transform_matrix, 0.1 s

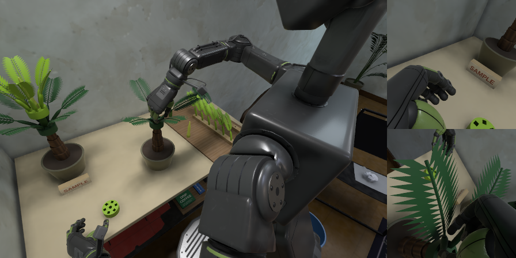R 425 21 304, 25 -19 -95, 9 98 -17, 13, tips 15 27 124, 15 67 125, 7 43 72, -10 40 65, -22 39 58. L 393 375 86, 52 -63 -58, -77 -64 0, 58, tips 15 -11 124, 21 -83 126, 4 -83 125, -13 -84 122, -28 -85 109. Base. Camera 28 416 745, 40 -64 -66, -80 -60 9
right matrix: -0.965 0.087 0.248 0.425 0.039 0.981 -0.191 0.021 -0.260 -0.175 -0.950 0.304; gripper: 0.013; thumb: 0.015 0.027 0.124; index: 0.015 0.067 0.125; middle: 0.007 0.043 0.072; ring: -0.010 0.040 0.065; little: -0.022 0.039 0.058
left matrix: 0.368 -0.768 0.525 0.393 -0.445 -0.641 -0.625 0.375 0.816 -0.004 -0.578 0.086; gripper: 0.058; thumb: 0.015 -0.011 0.124; index: 0.021 -0.083 0.126; middle: 0.004 -0.083 0.125; ring: -0.013 -0.084 0.122; little: -0.028 -0.085 0.109
base: 0.000 0.000 0.000

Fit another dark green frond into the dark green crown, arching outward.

right matrix: -0.964 0.087 0.250 0.420 0.039 0.981 -0.192 0.024 -0.262 -0.176 -0.949 0.321; index: 0.015 0.067 0.126; middle: 0.007 0.043 0.074; ring: -0.010 0.040 0.066; little: -0.022 0.040 0.059
left matrix: 0.368 -0.768 0.525 0.393 -0.445 -0.641 -0.625 0.375 0.816 -0.003 -0.578 0.087; thumb: 0.015 -0.010 0.124; index: 0.022 -0.083 0.125; ring: -0.012 -0.084 0.121
